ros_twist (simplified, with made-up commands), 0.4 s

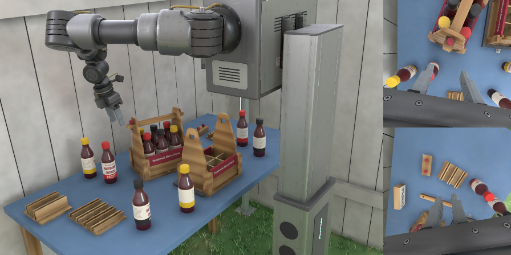R 500 -339 281, -1 0 -100, -84 -55 0, 18. L 545 204 260, -4 -26 -97, -99 13 1, 52. Base. Camera -541 1003 741, 62 -69 -37, -76 -65 -5

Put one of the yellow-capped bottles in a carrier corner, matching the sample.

right_twist: {linear: {x: 0.000, y: 0.000, z: 0.000}, angular: {x: 0.00, y: 0.00, z: 0.00}}
right_gripper: {position: 0.018}
left_twist: {linear: {x: 0.240, y: 0.100, z: -0.070}, angular: {x: -0.01, y: -0.01, z: 1.27}}
left_gripper: {position: 0.052}
cmd_vel: {linear: {x: 0.000, y: 0.000}, angular: {z: 0.000}}
